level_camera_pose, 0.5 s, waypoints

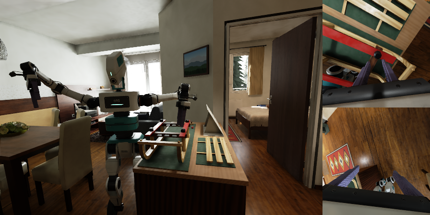R -809 59 951, 32 91 -27, -68 42 61, 128. L 122 269 1020, -17 98 -5, 31 0 -95, 44. Base. Camera 504, -1 14 99, 100 5 0
R298515488532591473432542561128 L530567505483598495531500405044 B500500500

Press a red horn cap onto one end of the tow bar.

L547567525495600497554500416044
